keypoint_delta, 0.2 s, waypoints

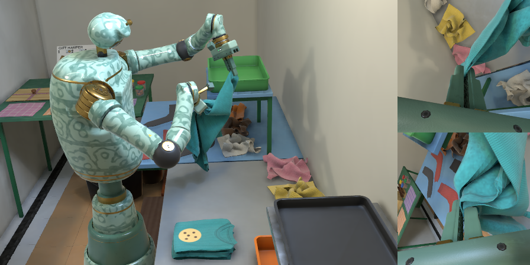R -35 658 1775, 16 56 81, 66 55 -51, 4. L 114 537 1820, 34 91 -24, -65 41 64, 3. Base. Camera 1027, -2 40 92, 100 5 0

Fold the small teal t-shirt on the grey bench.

R510519485511498499508490504 L499499495484501488495498488 B500500500
